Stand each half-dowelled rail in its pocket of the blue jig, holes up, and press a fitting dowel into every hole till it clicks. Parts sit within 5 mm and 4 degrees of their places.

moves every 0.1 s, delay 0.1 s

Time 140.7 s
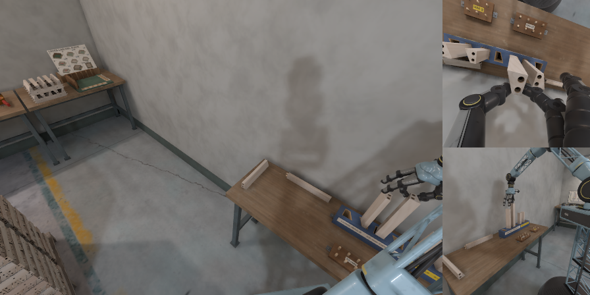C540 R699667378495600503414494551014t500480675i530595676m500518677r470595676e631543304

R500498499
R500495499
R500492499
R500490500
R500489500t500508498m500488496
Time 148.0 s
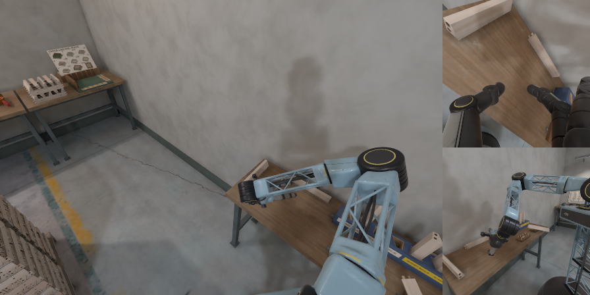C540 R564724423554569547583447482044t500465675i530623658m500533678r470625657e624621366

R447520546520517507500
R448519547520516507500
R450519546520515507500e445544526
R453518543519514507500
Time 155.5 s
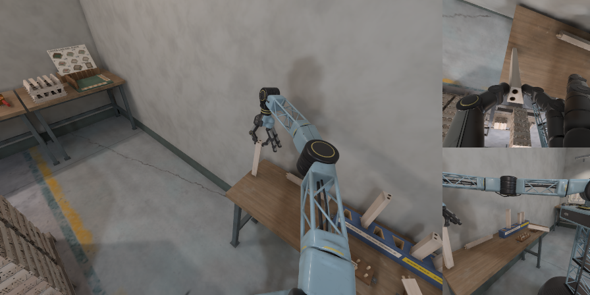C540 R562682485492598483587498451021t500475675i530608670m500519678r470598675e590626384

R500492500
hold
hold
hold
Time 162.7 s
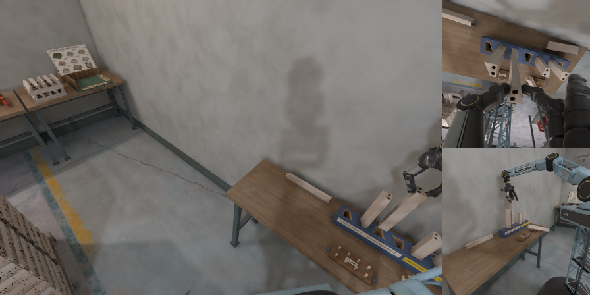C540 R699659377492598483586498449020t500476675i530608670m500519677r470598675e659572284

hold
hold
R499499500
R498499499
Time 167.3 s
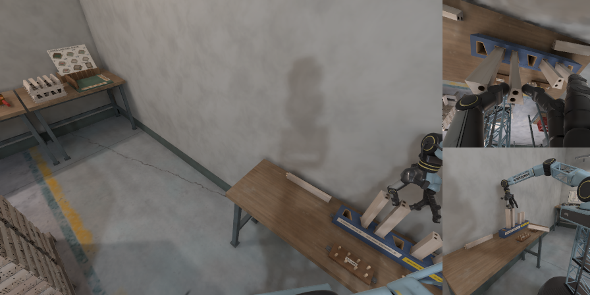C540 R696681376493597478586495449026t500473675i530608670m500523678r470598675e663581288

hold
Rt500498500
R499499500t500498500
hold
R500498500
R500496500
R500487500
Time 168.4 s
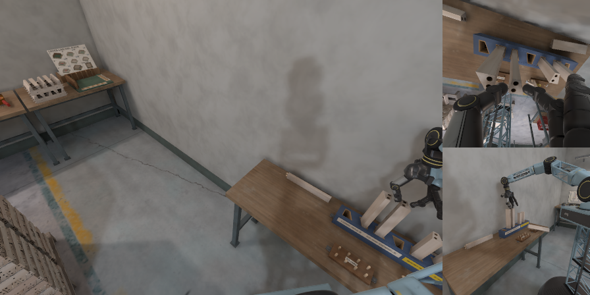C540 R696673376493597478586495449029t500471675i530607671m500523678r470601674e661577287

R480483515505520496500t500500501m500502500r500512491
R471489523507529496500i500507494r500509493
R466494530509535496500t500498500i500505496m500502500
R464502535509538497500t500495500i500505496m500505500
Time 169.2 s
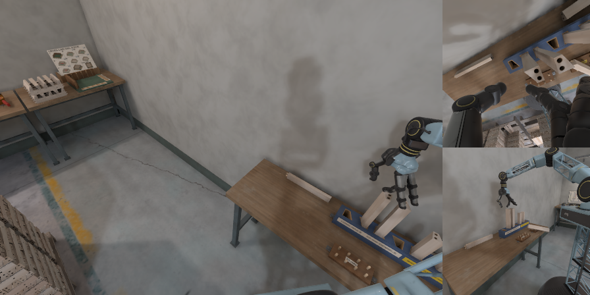C540 R675670397494600502522503403039t500468676i530622659m500530678r470620661e653564290

R474548539510539504500r500503497e494503527
R476553539510538506500e497509530
R477556539511537507500
R478559540511537509500
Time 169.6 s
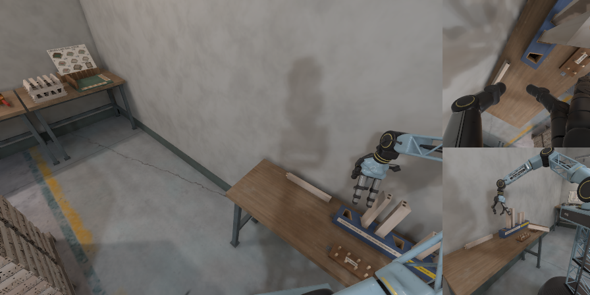C540 R665688413494598518468516407040t500467676i530621660m500531678r470624657e651565301

R478559541511537510500
R479559540511536511500
R481558539511535512500
R484552535510531512500
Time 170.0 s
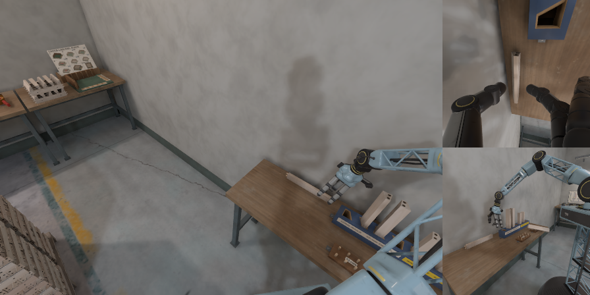C540 R656712430495593535424519438041t500467676i530621660m500531678r470625657e649574318

R489542529508524510500
R493530522505515507500
R496521516503508503500e500521514
R498515511e501516508
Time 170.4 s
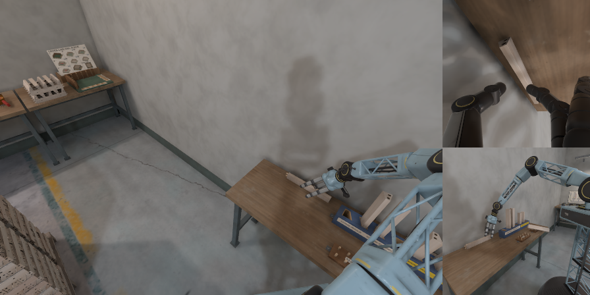C540 R651729443495588546405510471041t500467676i530621660m500531678r470625657e646585332

R499508507e501510505
R499504504e499504504
Re499501502
hold
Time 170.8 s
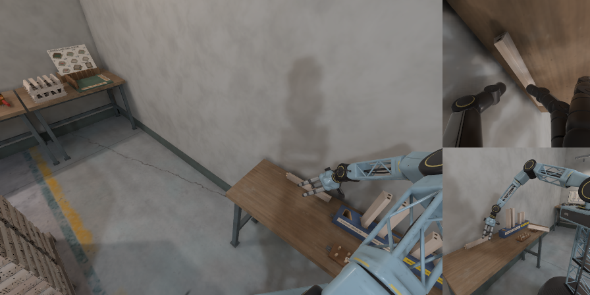C540 R651733447496588548404510473041t500467676i530621660m500531678r470625657e647590334

hold
R498507498500500501500
R496515497
R497523497
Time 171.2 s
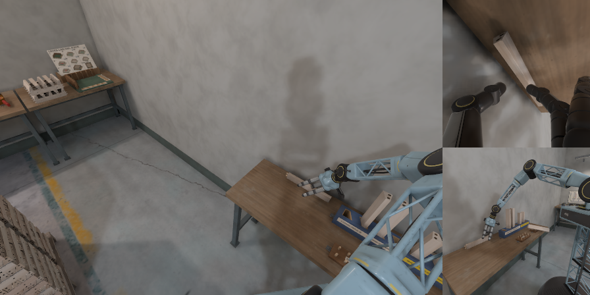C540 R650734447496588548404510473041t500467676i530621660m500531678r470625657e647590334

R498524499
R497520498
R495512495
R488505488
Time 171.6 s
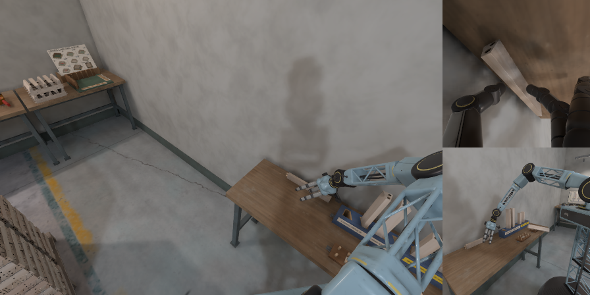C540 R649743446495588548404509473041t500467676i530621660m500531678r470625657e647596337

R482502483
R477501480
R477500481
R476500482
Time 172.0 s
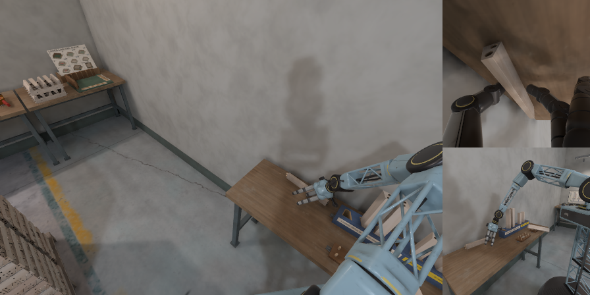C540 R642745439496588548404510473041t500466676i530621660m500531678r470625657e641588341

R475500484
R473500485
R473500486
R473499488t500501500e477486515
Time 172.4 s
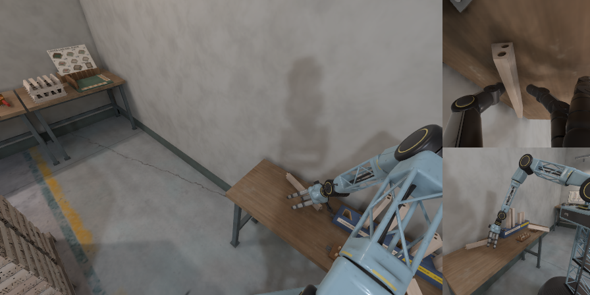C540 R632745432496588548404510473041t500466676i530621660m500531678r470625657e631581347

R472500490
R472500491
R470500493e466489521
R470500495
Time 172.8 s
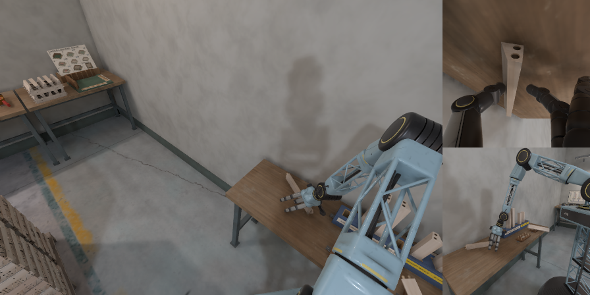C540 R620745428495588548404510473041t500466676i530621660m500531678r470625657e620577354

R470500497
R474500497e469494517
R479498498e470493515
R488488499
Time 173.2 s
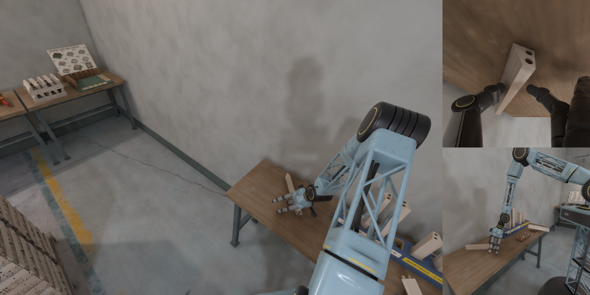C540 R610745427495588548404510473041t500466676i530621660m500531678r470625657e610574360

R498475498
R504459491
R503451484
R501455484
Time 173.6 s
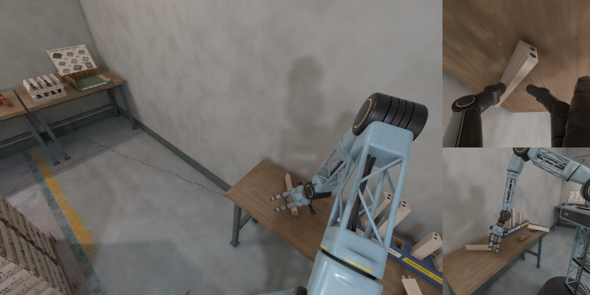C540 R608733424496588548404510473041t500467676i530621660m500531678r470625657e606561353

R501468487
R500483493
R500493496
R500498499
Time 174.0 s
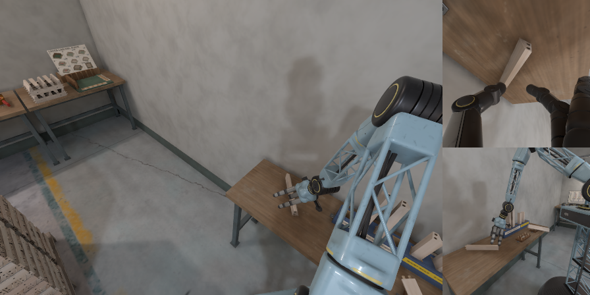C540 R608721420496588548404510473040t500467676i530621660m500531678r470625657e606553346

hold
hold
hold
hold
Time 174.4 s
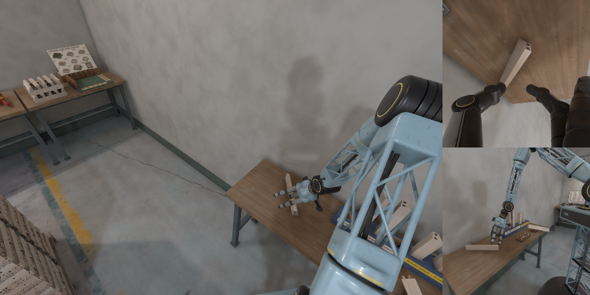C540 R608721420495588548404510473040t500467676i530621660m500531678r470625657e607553346

hold
R499500499500499500500
R498501497499497499500
R498502496499496498500
R498502496499495498500
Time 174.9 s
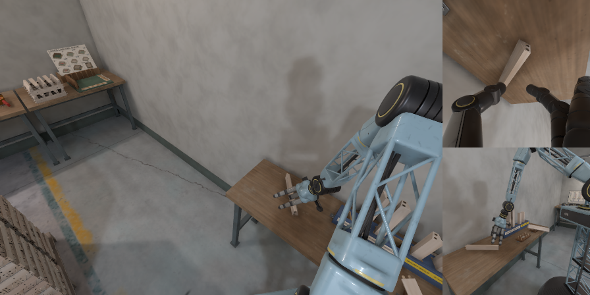C540 R608722419495588547405511470040t500467676i530621660m500531678r470625657e607553346

R497502495498493498500
R498503493498492497500
R498504492498491497500e497500502
R496504492497490496500e497500502
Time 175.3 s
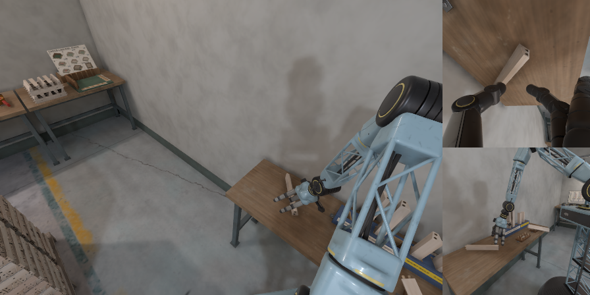C540 R607723417494589545409513461040t500467676i530621660m500531678r470625657e607553345

R497504490497490496500e499500500
R497505489497489496500
R497506488497487495500e500501501
R498505488496486494500e499500501
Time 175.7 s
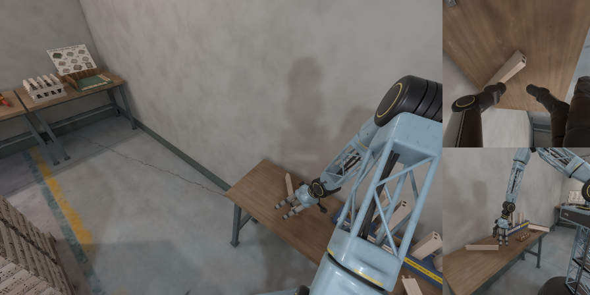C540 R606724413493591540417516447040t500467676i530621660m500531678r470625657e607553346

R499505488496485494500e498500501
R500505487496485494500e499500501
R501506486496484493500e500501501
R502506486496483493500e500500500
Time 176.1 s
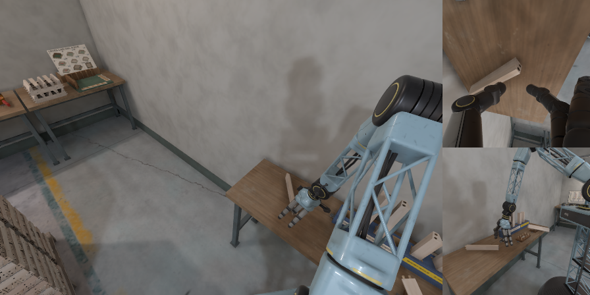C540 R605727407493594533432520430040t500467676i530621660m500531678r470625657e606553346

R503506486496482493500e500501500
R504505486496482492500
R505505486496481491500
R506505486496481491500e503501500
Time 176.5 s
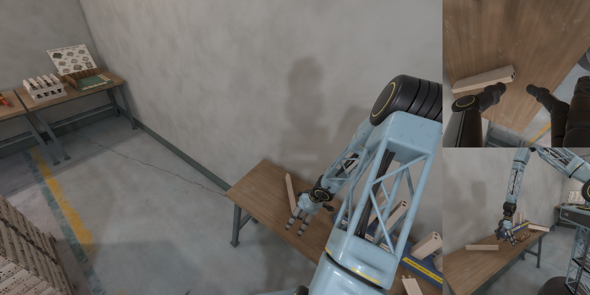C540 R607729401496596527454522414040t500467676i530621660m500531678r470625657e604553347

R507504487496480491500e507501498
R509504487496480491500e504501499
R508503490497479491500
R509503491497479491500e498501501
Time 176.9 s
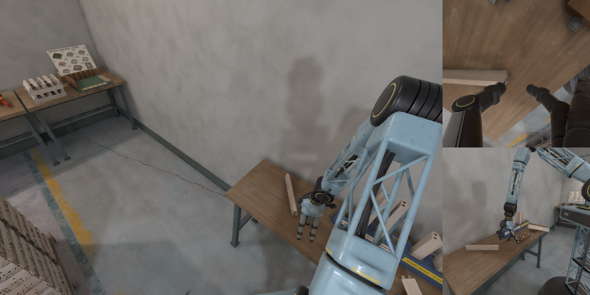C540 R611731396502598521488521403040t500467676i530621660m500531678r470625657e605554347

R511502492498479490500e498500502
R511502493498479490500e498500502
R511501496498477489500e498501502
R511501497498477490500e497501502
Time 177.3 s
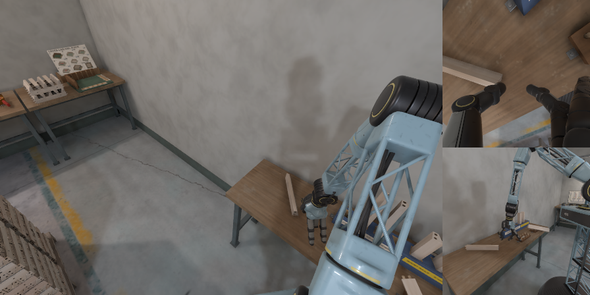C540 R615732393509598519520517404040t500467676i530621660m500531678r470625657e605554348

R510500499499479491500e497500502
R510499500499479490500e498500502
R508499502499479490500e498500502
R507498504500480491500e498500502
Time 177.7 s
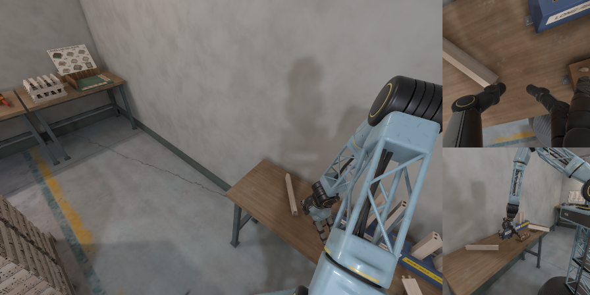C540 R619731393516596522550511414040t500467676i530621660m500531678r470625657e604554348

R506498505500480492500e498501502
R505498505500480492500e499500501
R505498506501480492500e499501501
R503497507501481492500
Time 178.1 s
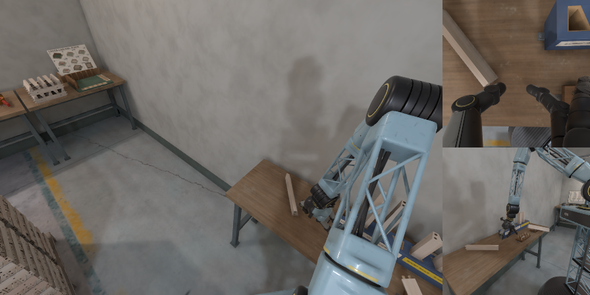C540 R622731395520594526571504430040t500467676i530621660m500531678r470625657e603554349

R502497508501482493500
R500497508501482493500e500501500
R500497508502483494500e500501501
R498497508502483494500e499500501
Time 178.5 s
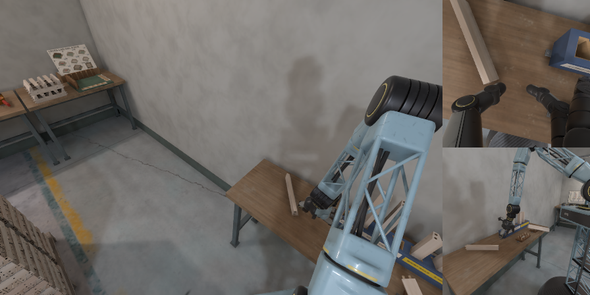C540 R622729399522592534589496454040t500467676i530621660m500531678r470625657e602554349

R497497508502484495500e500501501
R496498508502485495500
R495497507502486496500
R495498506502487496500e500501500
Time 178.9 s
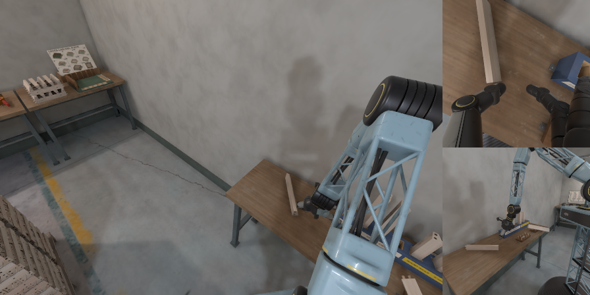C540 R621728403520589540596490474040t500467676i530621660m500531678r470625657e603554349

R495498506502489496500
R494498506501489497500
R495498505501490497500
R497498504501491498500e501500500
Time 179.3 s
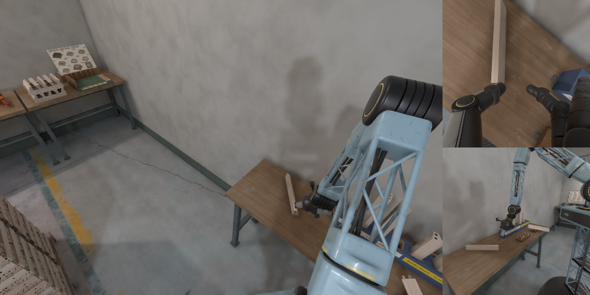C540 R619727405518588545598485489040t500467676i530621660m500531678r470625657e602554350

R495499504502493498500e500500501
R496498504501494499500
R497499502501495499500
R498499502501496499500e499500501
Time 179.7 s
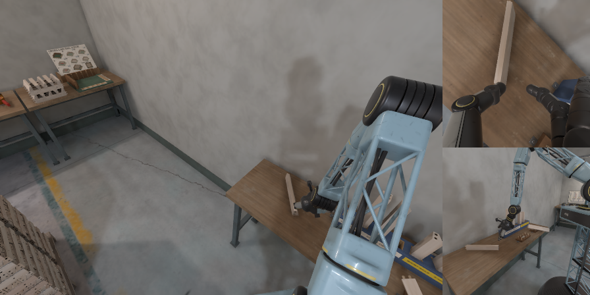C540 R617727406516587547599484497040t500467676i530621660m500531678r470625657e602554350

R497500501501497499500
hold
hold
hold
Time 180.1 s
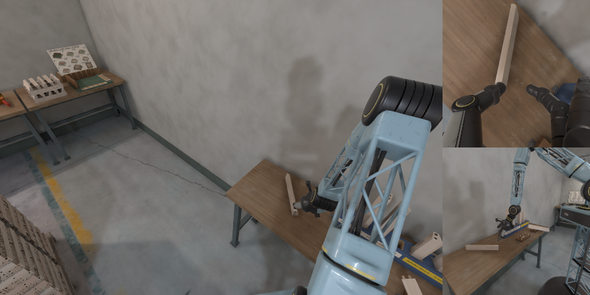C540 R616727407515586549598482501040t500467676i530621660m500531678r470625657e602554350

hold
R495503497506500499500t500498500m500502500
R490507493512500498500
R485510488517500498500e530529504
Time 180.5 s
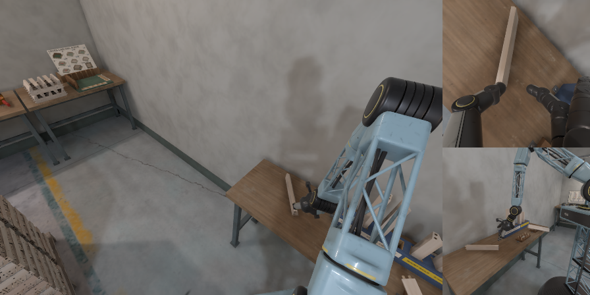C540 R615728406516582555598481499043t500466676i530621660m500532678r470625657e604557351

R483511488519500498500e545540501
R483511487521500497500e549551503
R483512488521500497500
R483512489521500497500
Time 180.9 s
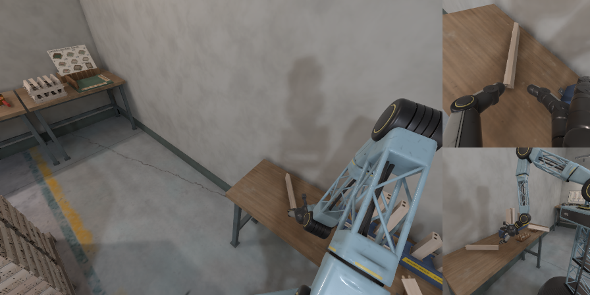C540 R608732401519564574597478494044t500465676i530621660m500533678r470625657e620575353

R485512490520500498500e518564520
R492513496514500499500e509549517
R497513502
R501509504
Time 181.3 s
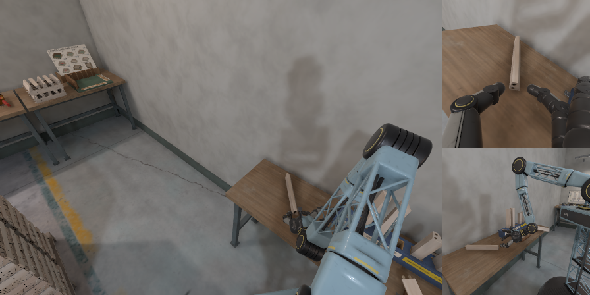C540 R605736400520549585597477490044t500465676i530621660m500533678r470625657e625594359

R501506503
hold
hold
hold
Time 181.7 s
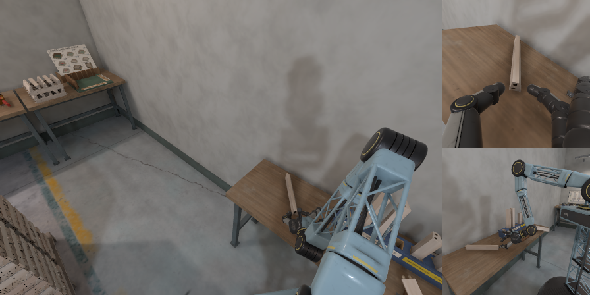C540 R605738401520549585597477490044t500465676i530621660m500533678r470625657e625596360

R502506504
R503512509
R504517514
R503517517501500500500
R504514517
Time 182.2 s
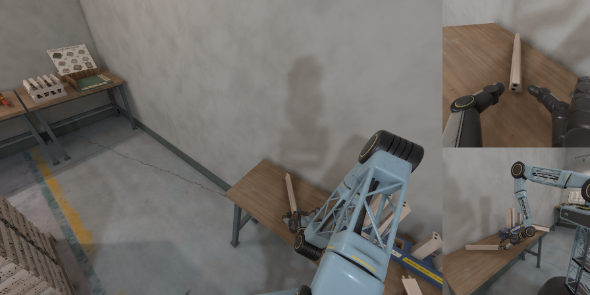C540 R606742404520549585597477490044t500465676i530621660m500533678r470625657e625599361

R504512516
R503508513
R502506511
R502503506
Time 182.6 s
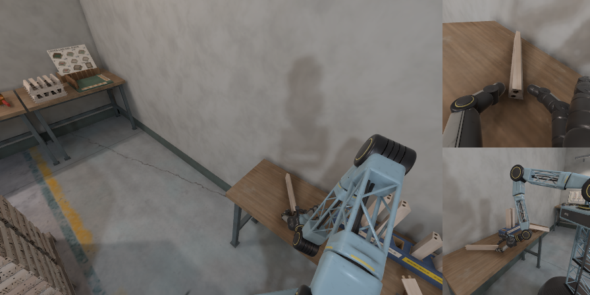C540 R607747411520548585597478490044t500465676i530621660m500533678r470625657e624604363

R501502502
hold
Rt500502500m500498500
Rt500505500m500495500
R500500501
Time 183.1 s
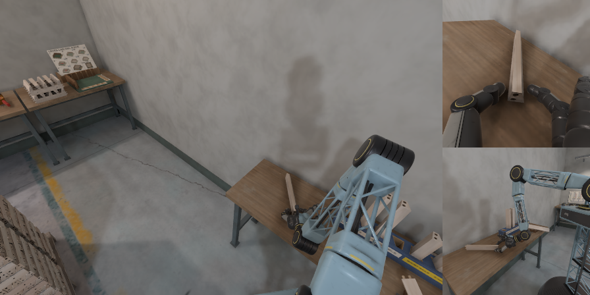C540 R608748412520548585597478490043t500466676i530621660m500532678r470625657e624604363

Rt500505500m500495500
Rt500505500m500495500
Rt500505500m500495500
Rt500505500m500495500
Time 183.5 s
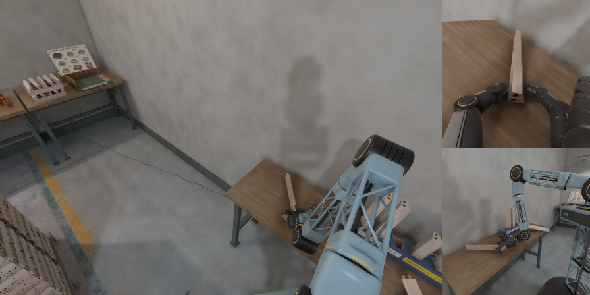C540 R608748413520548585597478490031t500471676i530621660m500526678r470625657e624604363

Rt500505500m500495500
Rt500505500m500495500
Rt500501500m500499500
Rt500504499i500503498m500493498r500498502
Rt500508497i500499501m500487495r500493506
